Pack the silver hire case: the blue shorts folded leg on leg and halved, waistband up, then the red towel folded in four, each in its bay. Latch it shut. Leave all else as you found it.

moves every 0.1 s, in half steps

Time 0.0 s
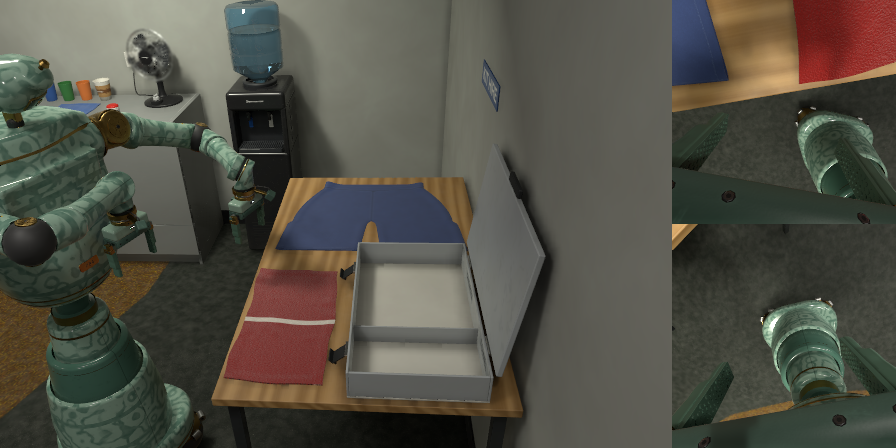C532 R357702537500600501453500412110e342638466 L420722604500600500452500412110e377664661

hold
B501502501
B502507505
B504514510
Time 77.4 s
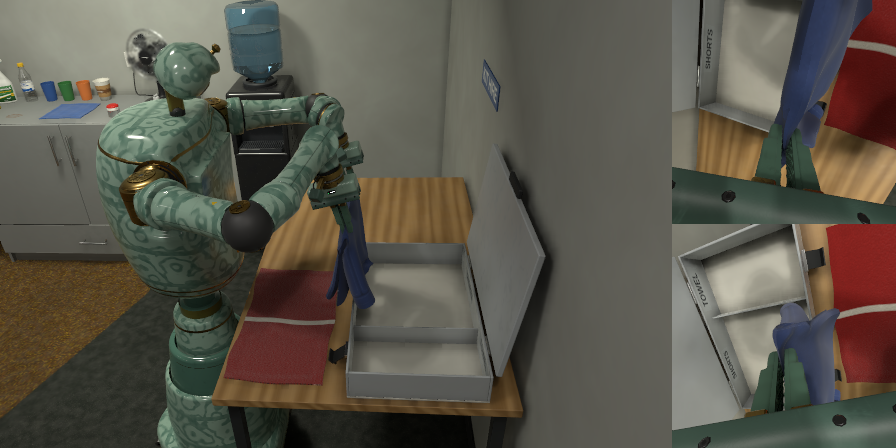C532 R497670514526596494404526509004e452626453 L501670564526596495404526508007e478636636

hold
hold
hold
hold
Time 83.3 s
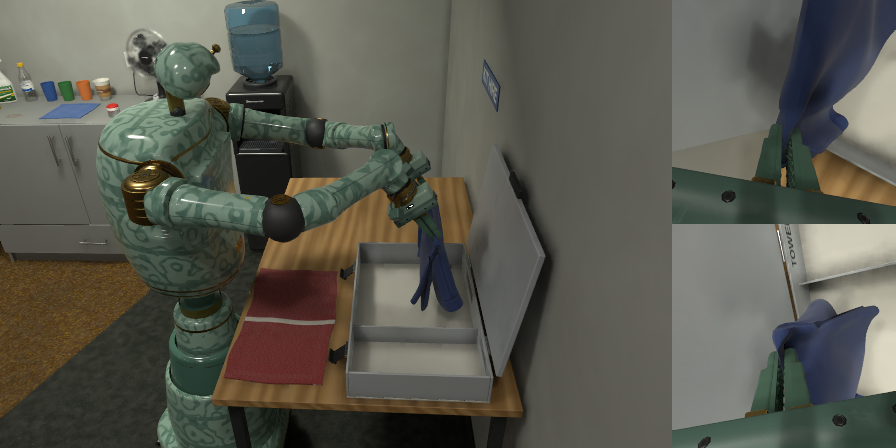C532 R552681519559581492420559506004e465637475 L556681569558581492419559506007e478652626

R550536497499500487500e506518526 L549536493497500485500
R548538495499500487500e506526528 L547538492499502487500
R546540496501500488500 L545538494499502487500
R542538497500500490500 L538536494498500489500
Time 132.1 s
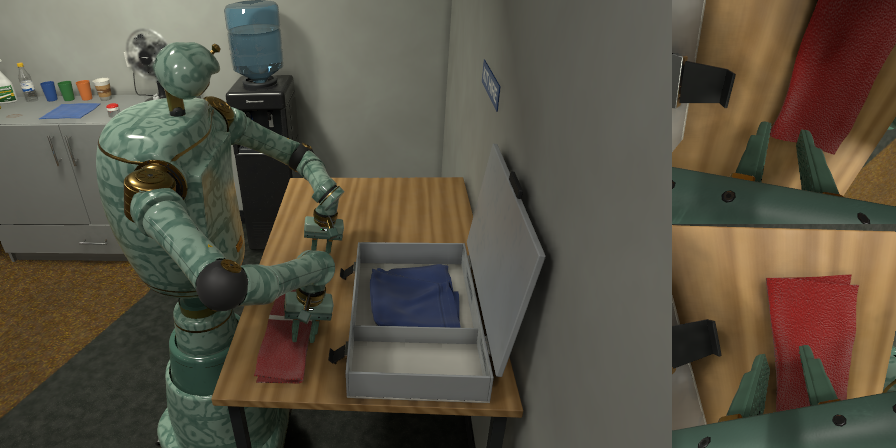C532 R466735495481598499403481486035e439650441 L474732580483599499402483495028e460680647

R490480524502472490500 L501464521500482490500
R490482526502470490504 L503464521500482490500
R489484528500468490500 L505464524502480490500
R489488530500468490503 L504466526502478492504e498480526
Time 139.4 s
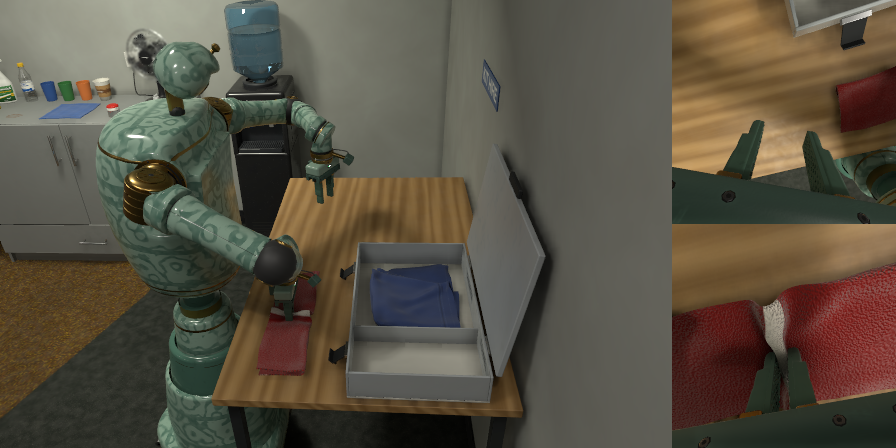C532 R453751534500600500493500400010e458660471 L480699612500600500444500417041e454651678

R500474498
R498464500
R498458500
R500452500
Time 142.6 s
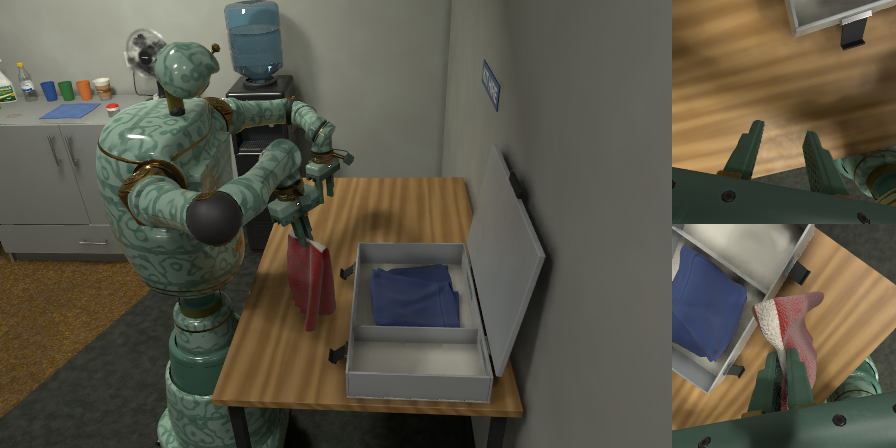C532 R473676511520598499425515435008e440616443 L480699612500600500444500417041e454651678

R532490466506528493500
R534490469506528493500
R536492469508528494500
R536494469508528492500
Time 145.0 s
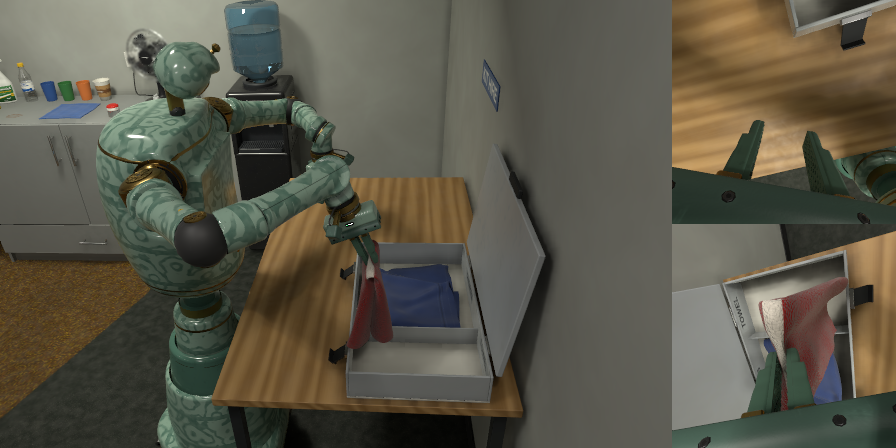C532 R509672485537593498407537506008e435623438 L480699612500600500444500417041e454651678

hold
hold
hold
R498498500500502500500
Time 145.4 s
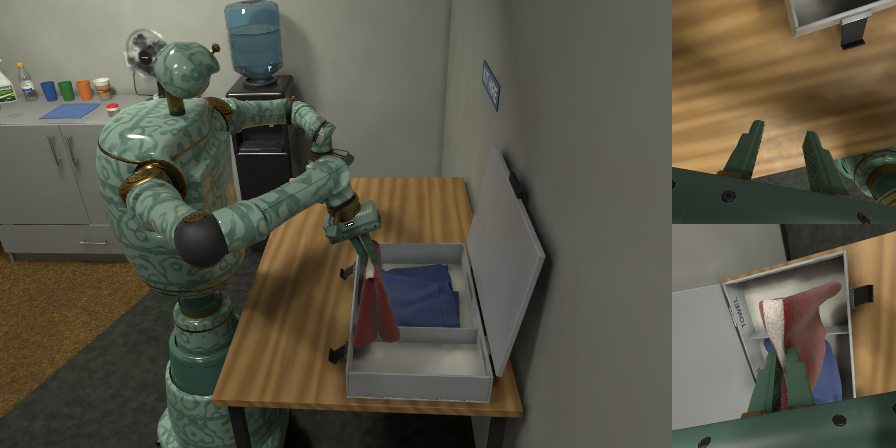C532 R509672485537593497407537506008e435623438 L480699612500600500444500417041e454651678

hold
hold
R500500502
hold
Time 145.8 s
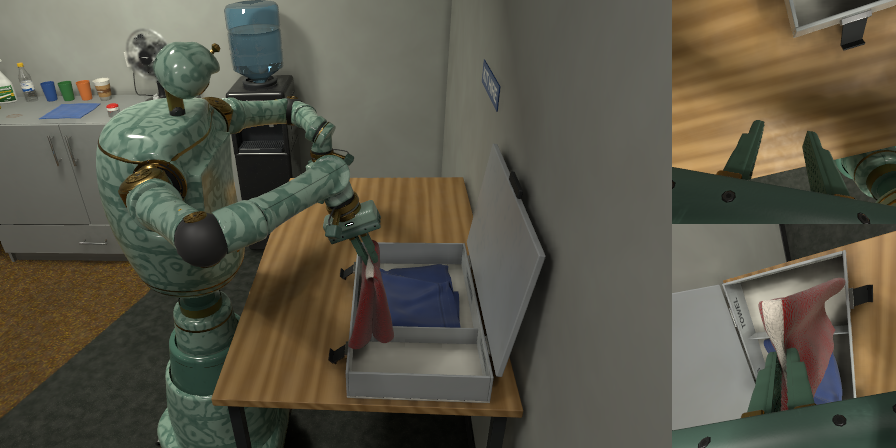C532 R509672485537593497407537507008e435623438 L480699612500600500444500417041e454651678

hold
hold
hold
hold
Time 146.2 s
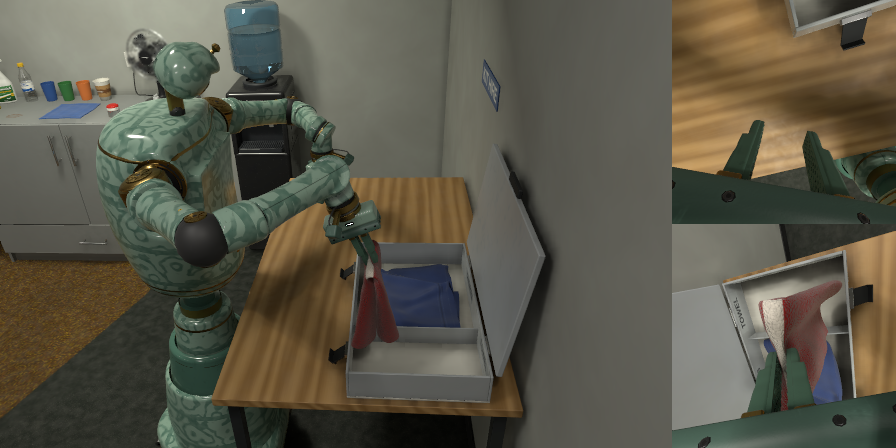C532 R509672485537593497407537507008e435623438 L480699612500600500444500417041e454651678

hold
hold
hold
hold
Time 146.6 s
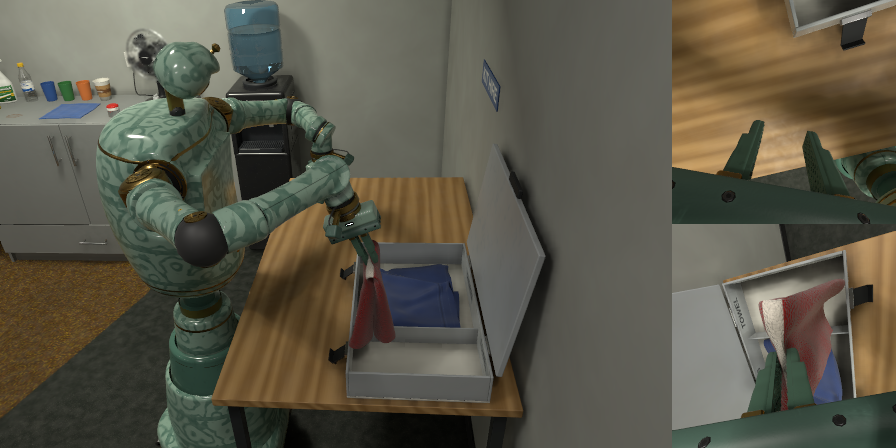C532 R509672485537593497407537507008e435623438 L480699612500600500444500417041e454651678

hold
hold
hold
hold
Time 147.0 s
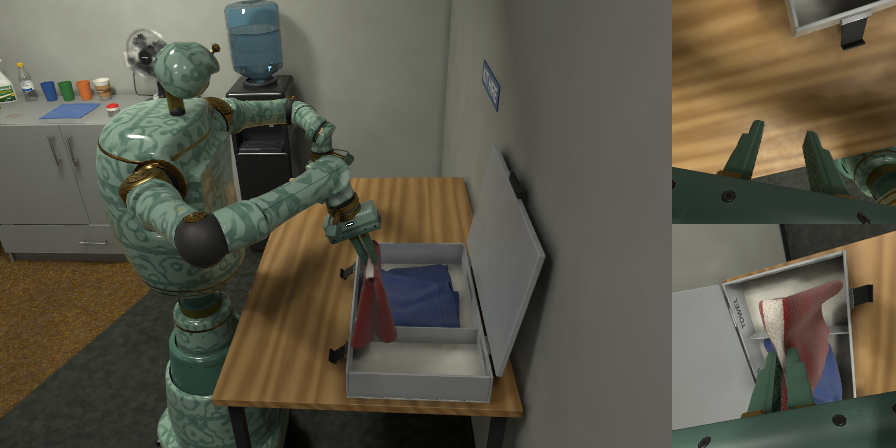C532 R509672485537593497407537507008e435623438 L480699612500600500444500417041e454651678

hold
hold
hold
hold
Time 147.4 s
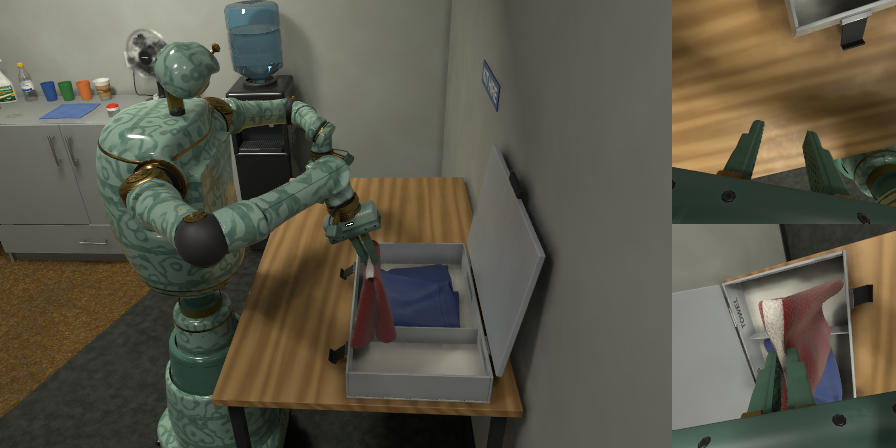C532 R509672485537593497407537507008e435623438 L480699612500600500444500417041e454651678

hold
hold
hold
hold
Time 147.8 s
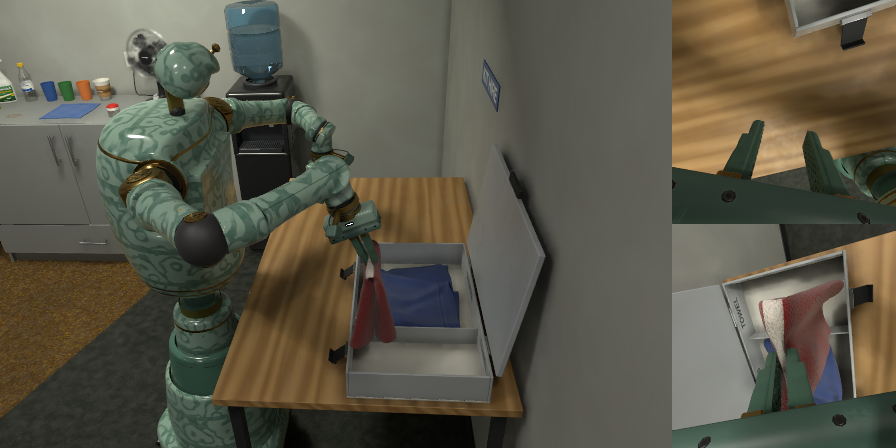C532 R509672485537593497407537507008e435623438 L480699612500600500444500417041e454651678

hold
hold
R517498496501500496500
R535498492499500494500
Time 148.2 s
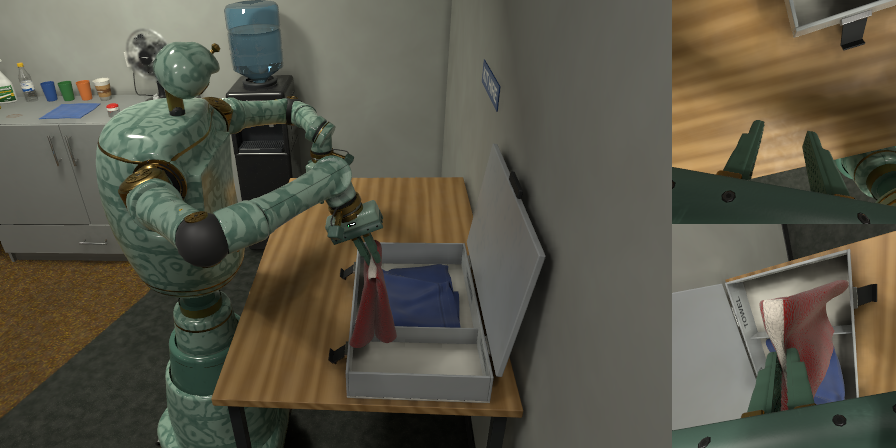C532 R512672485539592497408539507008e435623438 L480699612500600500444500417041e454651678

R543500489500502492500
R546500488500502492500
R548500488500500490500
R548500488498500489500
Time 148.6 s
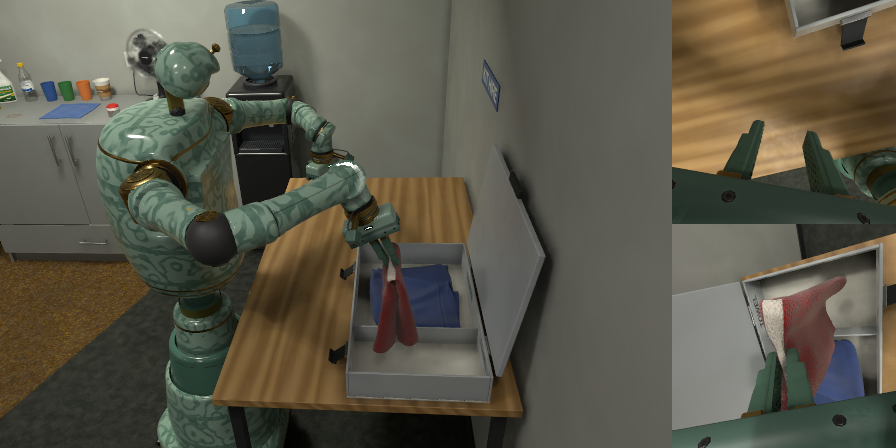C532 R522673482544590497410544507008e439625440 L480699612500600500444500417041e454651678

R550502489498500489500
R550502489498500489500
R551504491501502488500
R551506493501502488500
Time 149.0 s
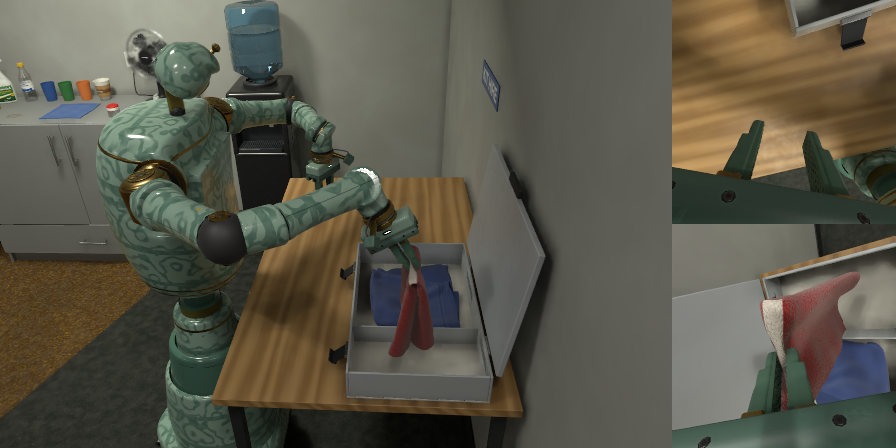C532 R533674480550587496414550507008e443627443 L480699612500600500444500417041e454651678

R551508493499500487500
R549510493499500487500
R548516495499500487500
R548524497498500489500
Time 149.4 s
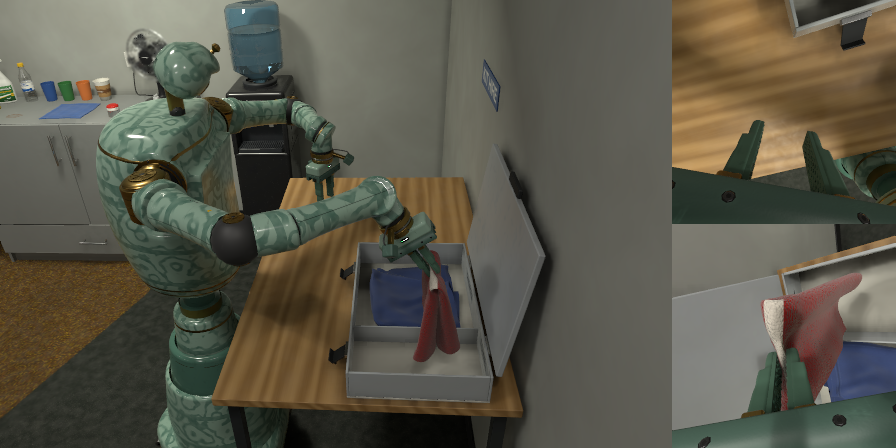C532 R542676479555583496417556506008e447630447 L480699612500600500444500417041e454651678

R548532497498500489500
R548536497499500487500
R548536495501500488500
R550536495500500490500
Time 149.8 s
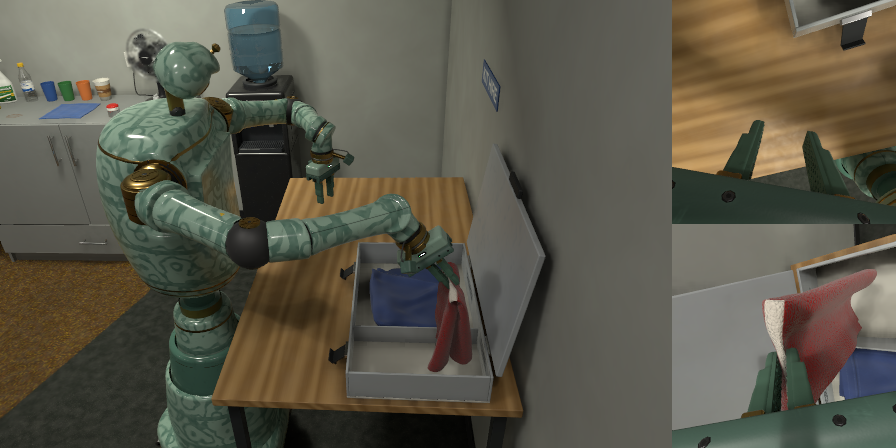C532 R554685478561579496421561506008e452636453 L480699612500600500444500417041e454651678

R552540496498500489500
R554546498498500489500
R548544497498500489500
R540540497500500490500
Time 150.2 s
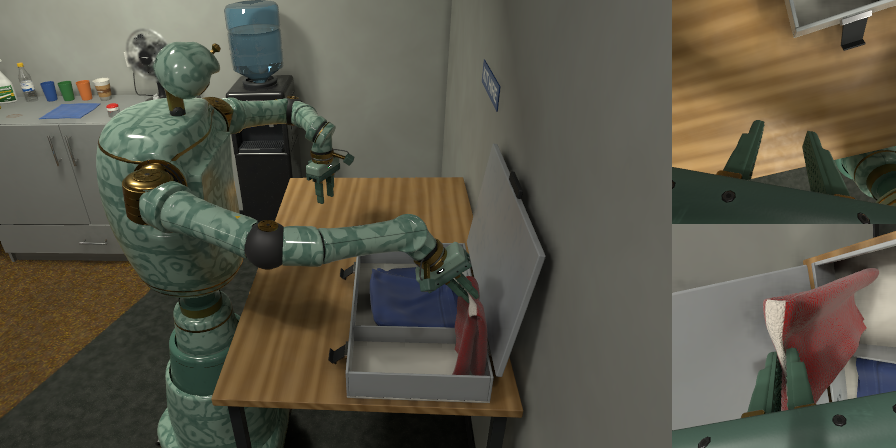C532 R565695477566575495425566506007e458643462 L480700612500600500444500417041e454651678

R530534496500500492500
R521530499
R510524500
R500520502500500502500
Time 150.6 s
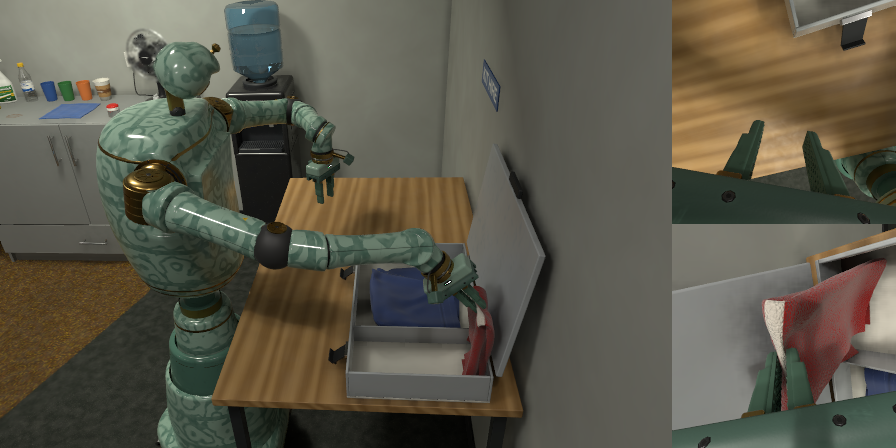C532 R568700477567574495427568506007e460647468 L480700612500600500444500417041e454651678

R483516502499500504500
R472512504501500506500
R467512503501500506500
R464512504501500506500
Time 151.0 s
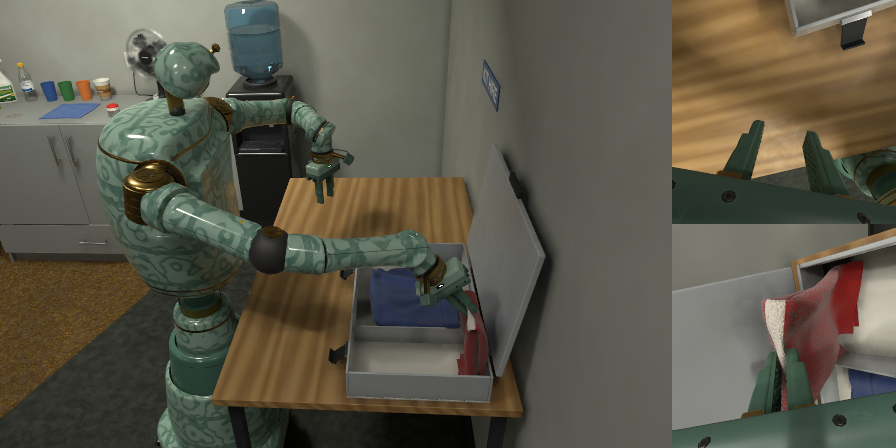C532 R563704478564577495423564506007e459648465 L480699612500600500444500417041e454651678

R465518502501500506500
R469518503501500506500
R472520504501500506500
R472522504501500506500
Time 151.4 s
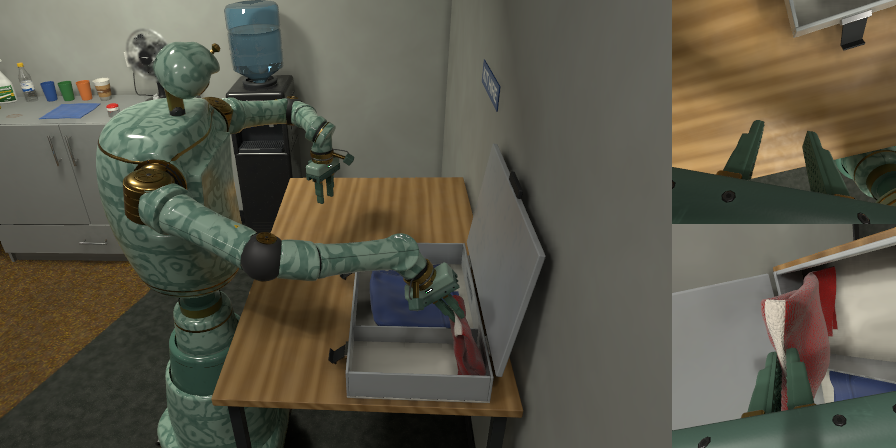C532 R556708478560580495421561506007e456648460 L480700612500600500444500417041e454651678

R472524504501500506500
R475524502501500506500
R475524502501500506500
R476522505501500506500
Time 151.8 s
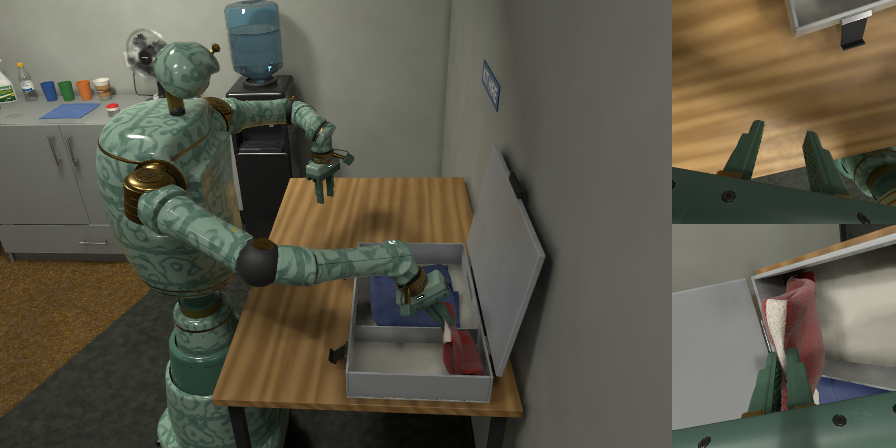C532 R552713479558582496419558506007e454650457 L480699612500600500444500417041e454651678

R477520503501500506500
R481520504501500506500
R487512501
hold
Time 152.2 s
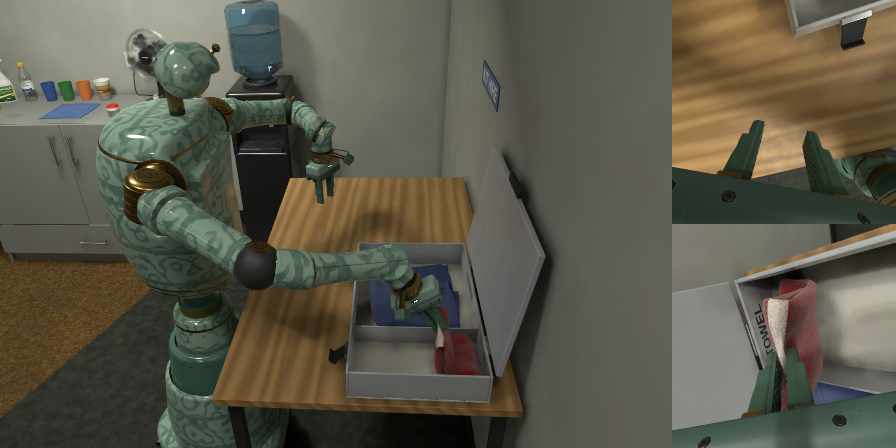C532 R548717479555584496417555506007e453651456 L480699612500600500444500417041e454651678

R498500502
hold
hold
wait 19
R490506500501500504500
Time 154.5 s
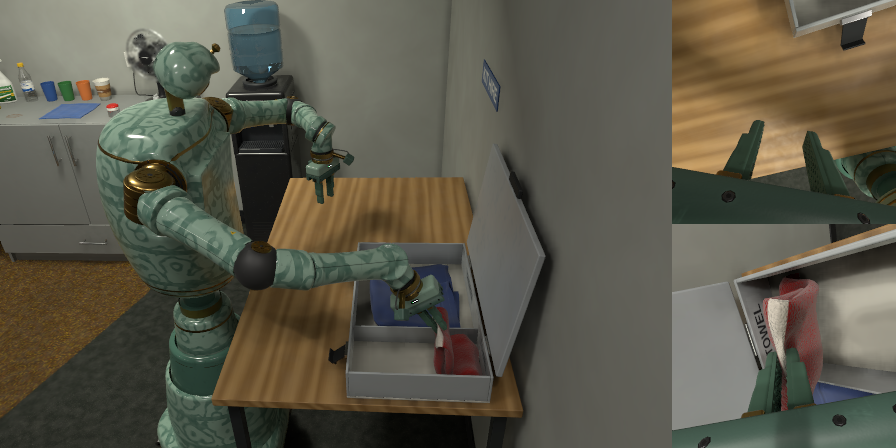C532 R548717480555584496417555506007e453651456 L480699612500600500444500417041e454651678

R481514502
R474520504501500504500
R472520504499500506500
R470522504499500506500
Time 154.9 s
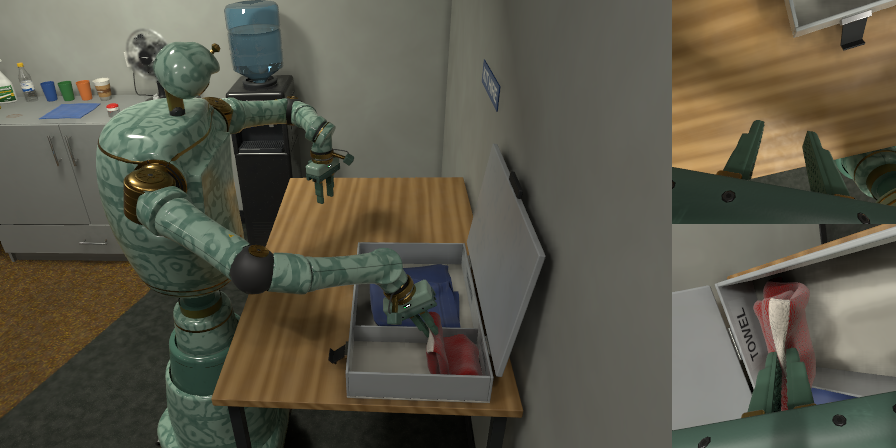C532 R542721480552586496415552506007e451652454 L480699612500600500444500417041e454651678

R468524505501500506500
R466526505503500507500
R464528504501500506500
R464530504500500508500
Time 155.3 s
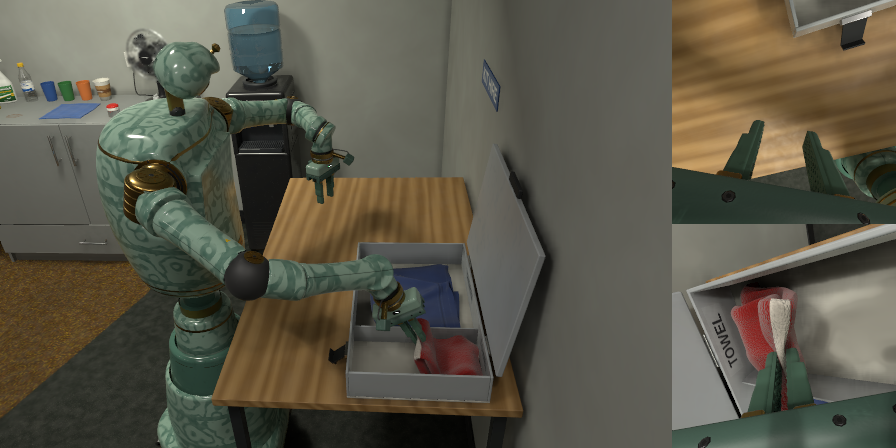C532 R535727481548588496413548506007e449653452 L480699612500600500444500417041e454651678

R464530506500500508500
R461530508500500508500
R460532505500500508500
R462532504502500509500
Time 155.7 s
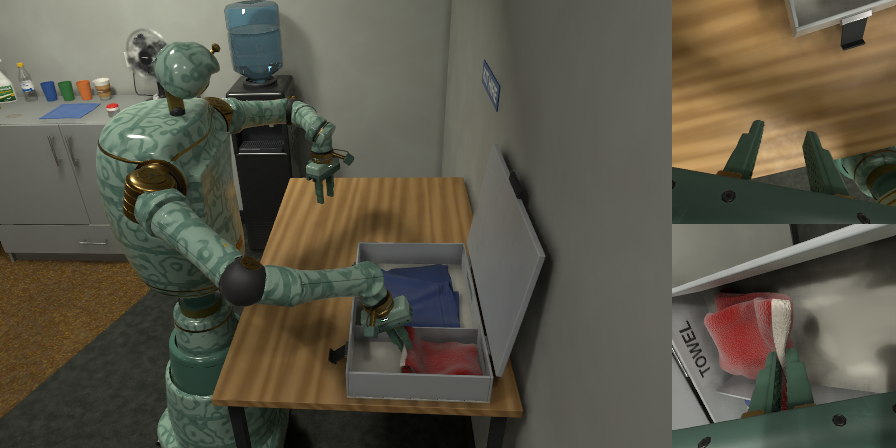C532 R527734482543590496410544507007e446655450 L480699612500600500444500417041e454651678

R464532506502500509500
R464530506500500508500
R464528504500500508500
R464526504500500508500
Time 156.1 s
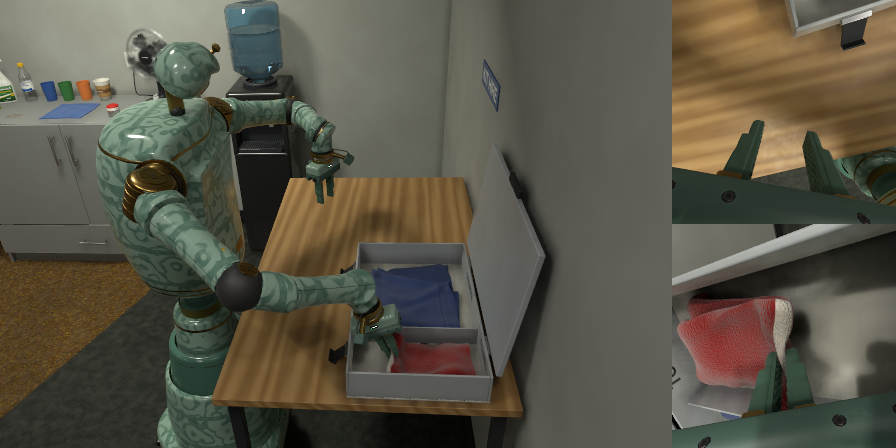C532 R521740483539592497408539507007e444658449 L480700612500600500444500417041e454651678

R466526505502500509500
R468522505502500511500
R470520504502500511500
R472518504500500510500
